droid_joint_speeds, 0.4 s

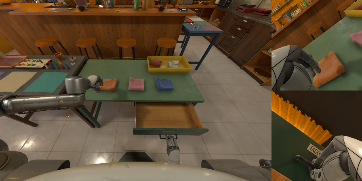R joints -1 40 -87 74 -103 -104 145, 293 -234 684, 96 1 -29, 29 0 96, 0, tips 18 46 133, 25 55 136, 5 52 133, -11 56 130. L joints 44 73 -69 137 15 -71 88, 560 254 933, 18 -1 -98, -98 1 -18, 42, tips 14 -22 134, 25 -79 135, 7 -80 135, -11 -80 131. Torso joints 721. Base. Head 0 50. Camera 131 1 1415, 64 0 -77, 0 -100 0

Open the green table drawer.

[-0.03, 0.00, -0.01, 0.00, -0.03, -0.03, -0.01, 1.00, 0.000, 0.000, 0.000, 0.000, 0.000, 0.000, 0.000, 0.000, 0.000, 0.000, 0.000, 0.000, 0.00, 0.00, 0.00, 0.00, 0.00, 0.00, 0.00, 0.59, 0.000, 0.000, 0.000, 0.000, 0.000, 0.000, 0.000, 0.000, 0.000, 0.000, 0.000, 0.000, 0.000, 0.000, 0.000, 0.000, 0.00, 0.00]
